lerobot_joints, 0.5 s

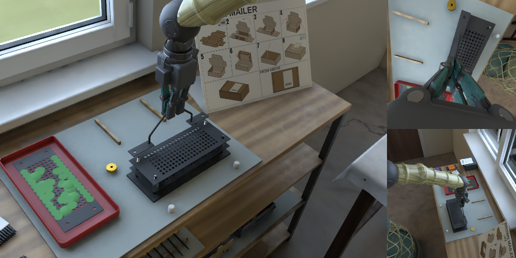R joints 151 7 4 106 -11 -46 111, 718 -240 171, 1 0 -100, -98 22 0, 4. Torso joints 525. Base. Camera 283 406 798, 37 -65 -66, -82 -57 9
{"j1.pos": 151.4, "j2.pos": 7.4, "j3.pos": 4.0, "j4.pos": 106.2, "j5.pos": -11.5, "j6.pos": -45.8, "j7.pos": 110.7, "grip.pos": 4, "t1.pos": 525.4, "forward.pos": 0.0, "left.pos": 0.0, "turn_left.pos": 0.0}

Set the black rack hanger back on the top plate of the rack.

{"j1.pos": 152.2, "j2.pos": 7.2, "j3.pos": 3.9, "j4.pos": 107.8, "j5.pos": -11.3, "j6.pos": -45.3, "j7.pos": 110.8, "grip.pos": 0, "t1.pos": 525.2, "forward.pos": -0.1, "left.pos": 0.0, "turn_left.pos": 0.0}
